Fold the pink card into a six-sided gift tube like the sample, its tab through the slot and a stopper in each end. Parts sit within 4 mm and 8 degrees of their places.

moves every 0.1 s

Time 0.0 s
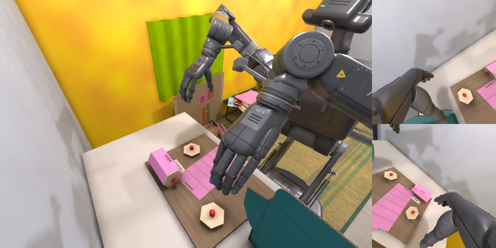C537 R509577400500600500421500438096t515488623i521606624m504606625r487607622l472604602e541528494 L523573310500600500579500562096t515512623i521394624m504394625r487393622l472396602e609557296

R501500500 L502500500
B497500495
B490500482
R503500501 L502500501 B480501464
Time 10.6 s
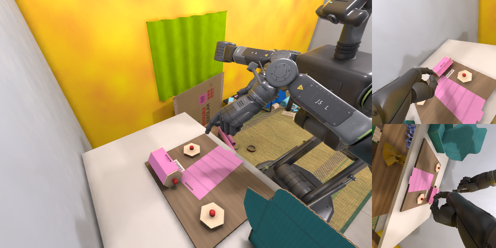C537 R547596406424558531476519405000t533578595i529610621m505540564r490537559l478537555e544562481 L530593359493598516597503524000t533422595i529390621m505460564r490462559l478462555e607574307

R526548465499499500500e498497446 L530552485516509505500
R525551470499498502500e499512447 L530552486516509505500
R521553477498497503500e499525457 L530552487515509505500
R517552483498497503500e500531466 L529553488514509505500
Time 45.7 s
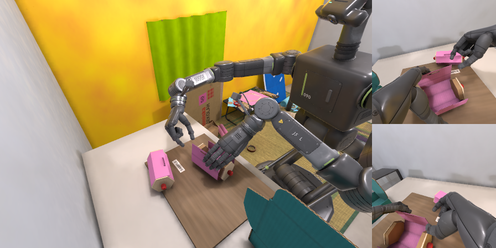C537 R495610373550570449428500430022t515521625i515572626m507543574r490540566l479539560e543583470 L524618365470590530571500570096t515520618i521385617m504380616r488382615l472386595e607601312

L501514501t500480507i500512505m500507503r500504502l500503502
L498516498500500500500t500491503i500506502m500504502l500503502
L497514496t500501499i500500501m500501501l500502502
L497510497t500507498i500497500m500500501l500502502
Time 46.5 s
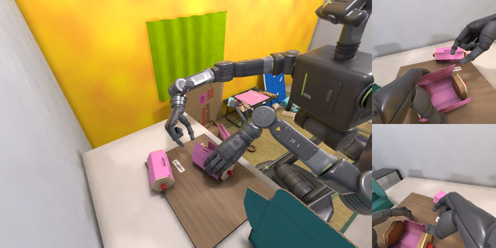C537 R495610373550570449428500430022t515521625i515572626m507543574r490540566l479539560e543583470 L522625363470591530571500570096t515508622i521394623m504388621r488386617l472390599e608604312

Lt500507499i500496499m500500501r500501501l500506504
L500501500500501500500t500507500i500497500m500501502r500502502l500507505
Lt500505500i500499501m500502502r500503502
Lt500499501i500503502m500504503r500504503l500503502
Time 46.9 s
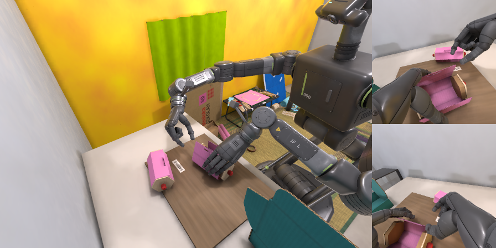C537 R494610373550570449428500430022t515521625i515572626m507543574r490540566l479539560e543583470 L522625363471591531572500570096t515514622i521392623m504391623r488388619l472397603e608604312

Lt500496501i500505502m500504502r500504503l500499499
L500500500t500496502i500505502m500504502r500504502
Lt500498501m500505501r500506501
Li500503501r500506501
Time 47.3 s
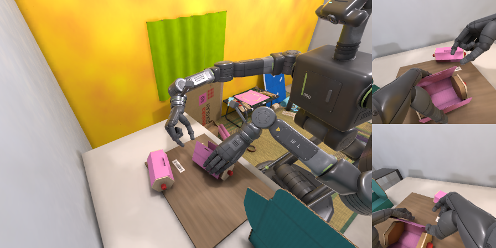C537 R494610373550570449428500430022t515521625i515572626m507543574r490540566l479539560e543583470 L522625363471591531572500570096t515510624i521397625m504396626r488395621l472399604e608604312

L500501500t500497501i500504500m500504500r500505500
Lt500493501m500504500r500505500
L500501500i500504500m500504500r500505500
L500500500i500505500m500505500r500506500
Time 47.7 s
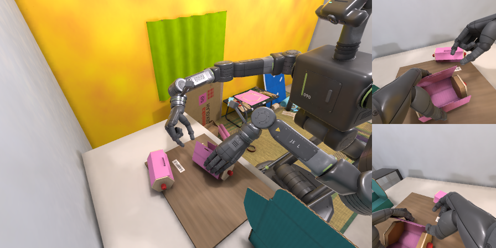C537 R494610373550570449428500430022t515521625i515572626m507543574r490540566l479539560e543583470 L522625363471591531572500569087t515504625i521403626m504401625r488401621l472399604e608604312

L500500500t499497500m500505500r500505500
L500500500t500496500i500504500m500505500r500501500
Li500504500m500505500r500499500
L500501500t500497500i500504500m500505500
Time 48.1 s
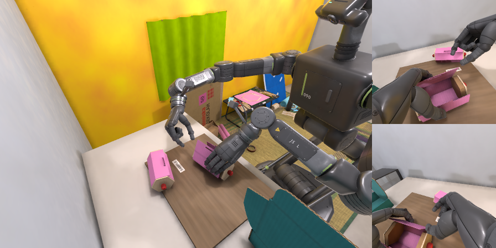C537 R495610373550570449428500430022t515521625i515572626m507543574r490540566l479539560e543583470 L521625363471591531572500569077t515500625i521409626m504407625r488403621l472399604e608604312

Lt500497500i500504500m500499500
Lt500497500i500504500m500498500
Lt500497500i500504500
Lt500497500i501500500
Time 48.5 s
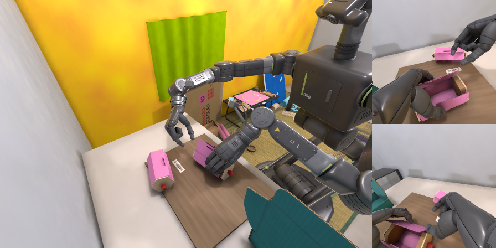C537 R495610373550570449428500430022t515521625i515572626m507543574r490540566l479539560e543583470 L521625363471591531572500569072t515497625i521413625m504406625r488403621l472399604e608604312

Lt500497500
Lt500497500
Lt499497500
Lt499500500r500501500l500499500
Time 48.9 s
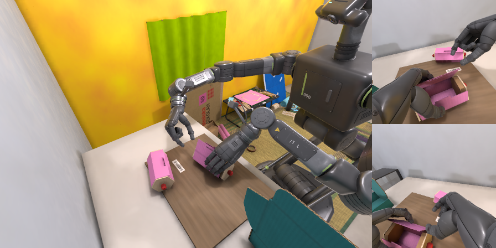C537 R495610373550570449428500430022t515521625i515572626m507543574r490540566l479539560e543583470 L521625363471591531572500570071t515494625i521411625m504406625r488403621l472399604e608604312

Lt500496500i499503500m500501500l500502501
Lt500492500i499505500m500503500r500502500l500501500
Lt500489500i500506500m500504500r500502500l500497498
Lt500492500i500505500r500502500l500494497
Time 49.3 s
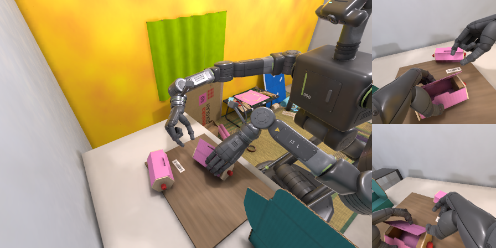C537 R495610373550570449428500430022t515521625i515572626m507543574r490540566l479539560e543583470 L521625363471591531572500569060t515487625i521416625m504409625r488405621l472397603e608604312

Lt500492499i500508500m500505500r500502500l500495497
Lt500493499i500508500m500505500r500502500
Lt500496500m500505500
Lt500496500r500502500l500499499
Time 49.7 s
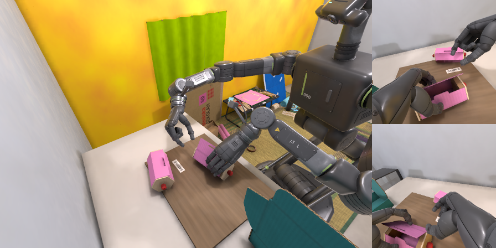C537 R495610373550570449428500430022t515521625i515572626m507543574r490540566l479539560e543583470 L521625363471591531572500570054t515486625i521419626m504414626r488407621l472394601e608604312

hold
R502500500 Li500504499
R506500495 Lr500502500
R511501489
R517503484500501500500
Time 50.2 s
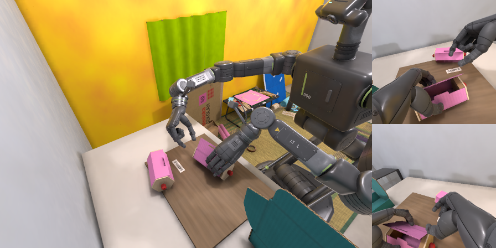C537 R496610371550570449428500430022t515521625i515572626m507543574r490540566l479539560e543583470 L521625363471591531572500570054t515486625i521419625m504414626r488410621l472393600e608604312

R520505482e500496501 Lr500501500
R521506484 Lt500498500i500502500m500501500
R520506488 Lt500501500i500499500m500499500r500499500
R516507495 Lt500501500r500498500l500499499
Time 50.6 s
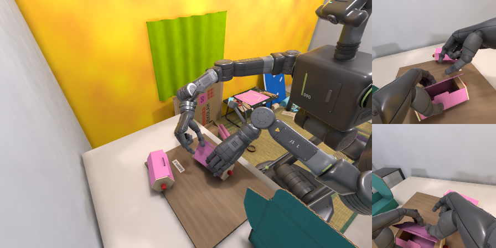C537 R505613364549570449428500431022t515521625i515572626m507543574r490540566l479539560e543582471 L521625363471591531572500569055t515487625i522419625m504414626r488410621l472393600e608604312

R511508501 Lt500502500i500498500m500498500r500497500l500498498
R507508504 Lt500503500i500498500m500497500r500497500l500497498
R505508504 Li500497500
R504507503 Li500498500m500499500r500501500l500500501
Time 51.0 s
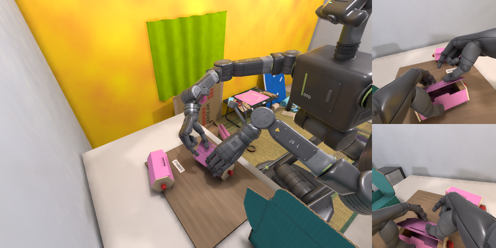C537 R508615365549570449428500431021t516522625i515572626m507543574r490540566l479539560e543583474 L521625363471591531572500569062t515490625i522416625m504411626r488407621l472390598e608604312

R503506502 Lt500501500m500502500r500502500l500503502
R502505501t498499500 Lr500504500l500504503
R502506501 L500500500r500504500l500504503
R502506501 Lt500499500l500503502
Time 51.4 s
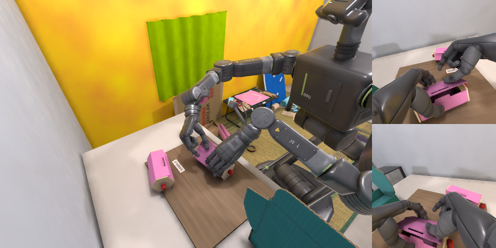C537 R508617366549570449428500431019t517523624i515572626m507543574r490540566l479539560e543584475 L521625363471591531572500569063t515492625i522415625m504413626r488410621l472393601e608604312

R502507501t496496500 Ll500504502
R502507501 Lt500498500l500503502
R502507501501500501500t495494501 Lt500497500l500503502
R502507502t495492501 Ll500503502
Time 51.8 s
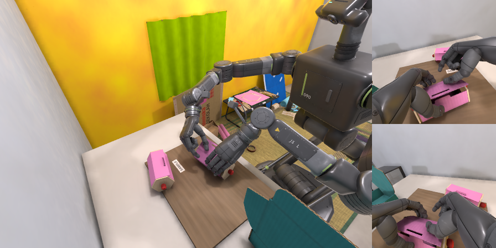C537 R508618366549570448428500431016t518526623i515572626m507543574r490540566l479539560e543585475 L521625363471591531572500569063t515492625i522415625m504413626r488412621l472398604e608604312

R502508502t494491501 Ll500504502
Rt493489501 Lt501496500l500503502
R503508501t492488501 Ll501503501
R503507501t491486501 Ll501503501
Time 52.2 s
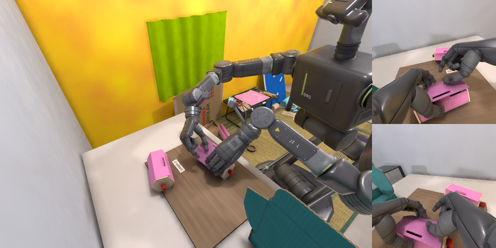C537 R508619366549571448427500431016t518527623i515572626m507543574r490540566l479539560e543585475 L521625363471591531572500569062t515491625i522415625m504413626r488412621l472403606e608604312

Rt491485501 Ll500502501
Rt491485501 Lt500496500l499500500
Rt491485501 Ll499501500
Rt490484501 Lt500495500l500503501
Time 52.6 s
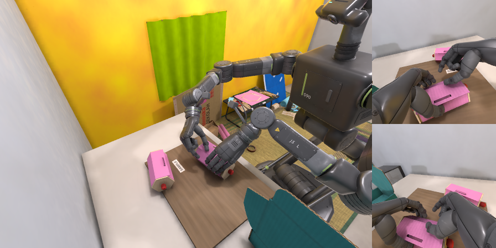C537 R508619366549570448427500431018t517525624i515572626m507543574r490540566l479539560e543585475 L521625363471591531572500569063t515492625i522415625m504413626r488412621l473407608e608604312

Lt500498500i500496500m500498500r500499500l500501501
Rt489484501 Lt500499500l500501501
Lt500499500m500499500
Rt489485500 Lt500499500i499499500
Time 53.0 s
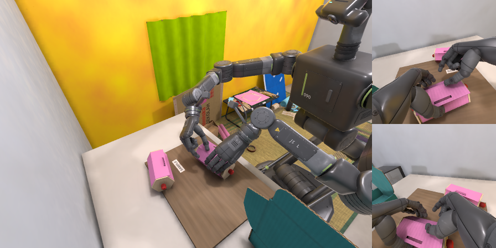C537 R508618366549570448427500431022t517521625i515572626m507543574r490540566l479539560e543585475 L521625363471591531572500569067t515493625i522412625m504411626r488411621l473409609e608604312

Lt500499500
Rt489489499 Lt500499500
Rt491494499 Lt500501500
Rt491496499
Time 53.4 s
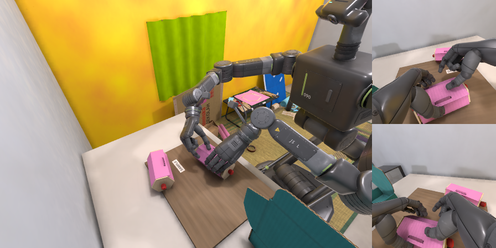C537 R509619366549570449427500431029t514514625i515572626m507543574r490540566l479539560e543585475 L521625363471591531572500570068t515494625i521411625m504411626r488411621l472409609e608604312

Rt491498499
Rt491500499
Rt491501499
Rt492501499
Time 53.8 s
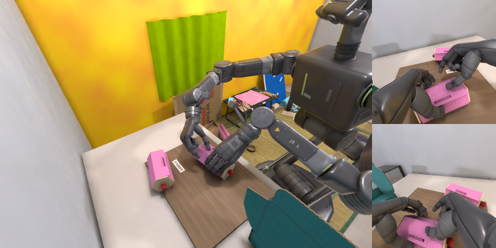C537 R509619366549571449428500431026t514517625i515572626m507543574r490540566l479539560e543585475 L521625363471591531572500570068t515495625i521411625m504411626r488411621l472409609e608604312

Rt492501499
Rt493500499
Lt500496500i500505500m500504500r500505500l500505500
Rt493500499 Li500506500m500505500
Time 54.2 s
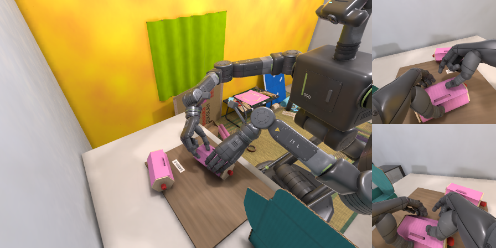C537 R509619366549571449428500431024t514519624i515572626m507543574r490540566l479539560e543585475 L521625363471591531572500570064t515493625i521414625m504413626r488414621l473413609e608604312

Lt500496500i500506500m500505500r499505500l500505500
Rt494501500 Lt500496500i500505500m500505500r499500500l500506500
Lt500501500i500505500m500505500l500506500
Rt494502500 Li500505500m499500500l500505500
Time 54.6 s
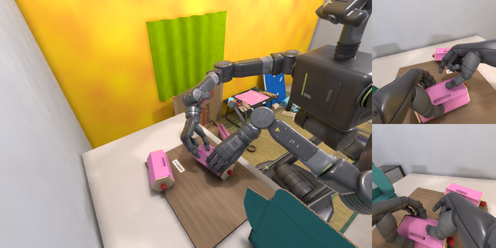C537 R509619366549571449428500431023t514519625i515572626m507543574r490540566l479539560e543585475 L521625363471591531572500569058t515492625i521421625m504417626r487414621l473419609e608604312

Li500505501l500500501
Li500505500l500499500
Rt495503499 Lt500497500i500501500m500502500r500501500
Lt500493500i500503499m501503499l500499500
Lt500492499l500501500
Rt495503499 Li500505499m500503499l500501500
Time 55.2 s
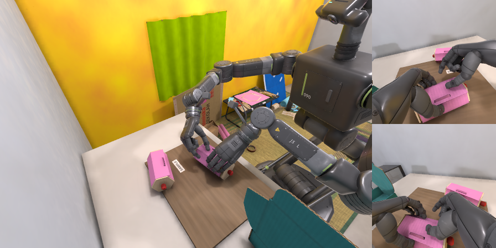C537 R509619366549571449428500431023t514520624i515572626m507543574r490540566l479539560e543585475 L521625363471591531572500569055t515490624i521423625m504417625r487415621l473418609e608604312

Rt495504499 Lt500494500i500506500m500504500r500502500
Lt500494500m500505500
Lt500496500i500503500m500503500r500501500
Rt495503500 Lt500499500i500500499m500500499r500499500
Lt500501500i500499500m500499500l500499500
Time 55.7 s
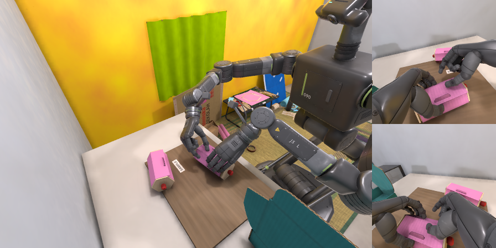C537 R509619366549571449428500431020t515523624i515572626m507543574r490540566l479539560e543585475 L521625363471591531572500569055t516490624i521422625m504417625r487415621l473418609e608604312

Rt495501500 Lt500502500i500498500m500498500r500498500l500498500
Lt500502500i500498500m500497500r500497500l500497500
Rt495500500 Lt500503500i500497500m500497500r500496500l500497500
Rt495499500 Lt500507500i500489500m500493500r500493500l500494500
Li500489500l500493499
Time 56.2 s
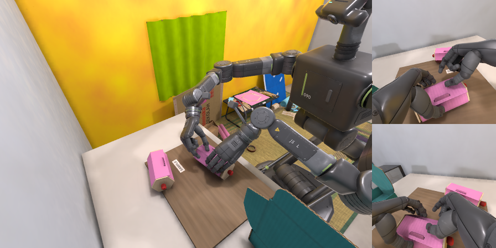C537 R509619366549571449428500431020t515523624i515572626m507543574r490540566l479539560e543585475 L521625363471591531572500569068t515495624i521414626m504411625r487408621l473411609e608604312

Lr500498500
Rt495498500 Ll500497499
R501502501 Ll500498499
R500497501
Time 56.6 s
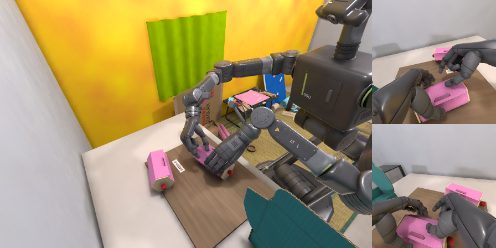C537 R509619366549571449428500431020t514523624i515572626m507543574r490540566l479539560e543585475 L521625363471591531572500569074t515498624i521409625m504409625r487407621l473408608e608604312

R497492504501500501500t496497499 Ll500500501
R491490510502500503500 Ll500501501
R486491517503500504500t502499500 L502497500l499500500
R483495521504500504500t504500501 L503490498
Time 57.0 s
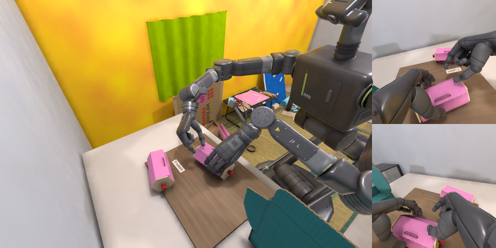C537 R504616371546574451428500431022t512520624i515572626m507543574r490540566l479539560e543583476 L521624363471591531572500570074t515498624i521409625m504409625r487407621l473409608e608604312

R483500522505500504500t504501501e500493503 L506483494501501501500e503489492
R484506521505500504500t502501500e500495503 L511482487502501502500l500497499
R487512519505500504500e500499502 L516485479502500502500
R490519515505500505500 L519491472502500502500
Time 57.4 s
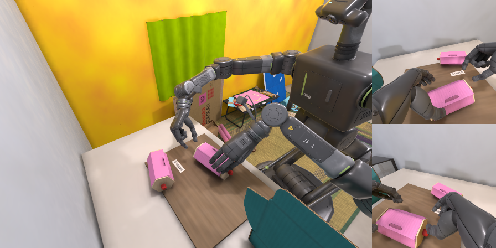C537 R497619379542580457428500431021t515521624i515572626m507543574r490540566l479539560e543581478 L526617357469589533572500569074t515498624i521409625m504409625r487407621l473407608e612601307

R494521509505500505500 L517497468502500502500
R498522505504500504500 L514505466502500502500
R500520502503500502500 L509512467502500502500
R500518501502500502500 L504518472502500501500
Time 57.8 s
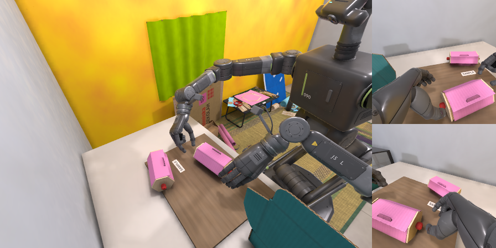C537 R495628381538584461428500431021t515521624i515572626m507543574r490540566l479539560e543584478 L531619343466587535572500569074t515498624i521409625m504409625r487407621l473406608e625602299

R500513500 L500521477502500501500
R501507500501500501500 L498522485502500502500
L498521492502500502500
L498519496502500502500e506505499
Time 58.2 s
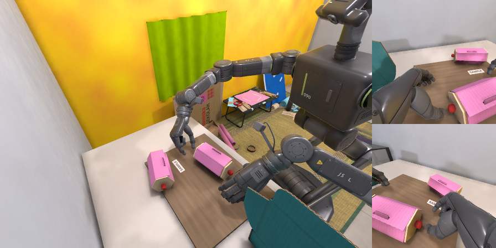C537 R495630381536585462428500431021t515521624i515572626m507543574r490540566l479539560e543585478 L531627338464585538572500569074t515498624i521409625m504409625r487407621l473406608e632605297

R501501501 L499514498
L500508500
hold
hold
hold
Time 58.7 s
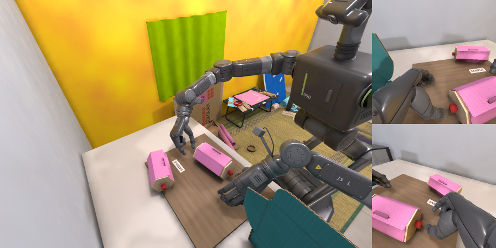C537 R495630381536585462428500431021t515521624i515572626m507543574r490540566l479539560e543585478 L530630337463585538572500569074t515498624i521409625m504409625r487407621l473406608e633606297

R504501499 L500501503
R506501497 L499501505
R507501496 L498501506
R506500495 L497500506
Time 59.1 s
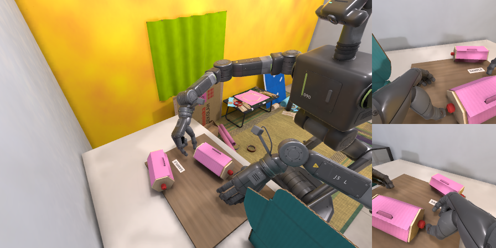C537 R497630379537585462428500431021t515521624i515572626m507543574r490540566l479539560e543585478 L529630339463585538572500569074t515498624i521409625m504409625r487407621l473406608e632606297

R505500496 L497501506
R504501497 L498501505
L499501504
L499500503
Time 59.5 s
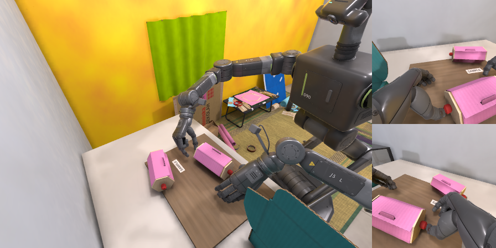C537 R498630378536585462428500431021t514522624i515572626m507543574r490540566l479539560e543585478 L528630340464585538572500569074t514498624i521409625m504409625r487407621l473406608e630607298

Rt501500500
Rt502500500 L500501502
hold
Rt502499501
Lt503500500
R498499504 L504499497
R493497510e500496501 L509497491500499500500
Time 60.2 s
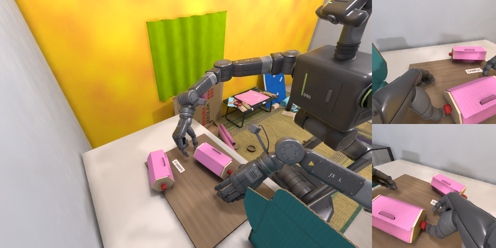C537 R498630379537585462428500431021t515521625i515572626m507543574r490540566l479539560e543585478 L528630340464585538573500569074t515498624i521409625m504409625r487407621l473406608e631607298

R492488516t502500500 L514488489
R497474517t500500499 L516475494t499500500
R504463517 L518464501
R508458518t499500500 L519459506
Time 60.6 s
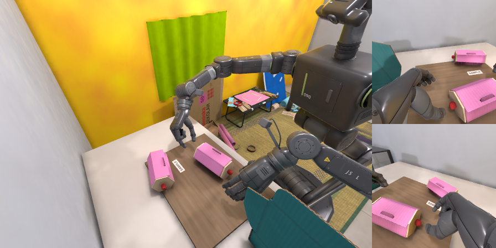C537 R496621385536585462428500431022t516521624i515572626m507543574r490540566l479539560e543580483 L534621338463585538572500570074t515498624i521409625m504409625r487407621l473406608e634603295

R510459518 L519459507e498480494
R510464516 L517464508
R508475511e503484511 L513475506
R505488505 L506488503
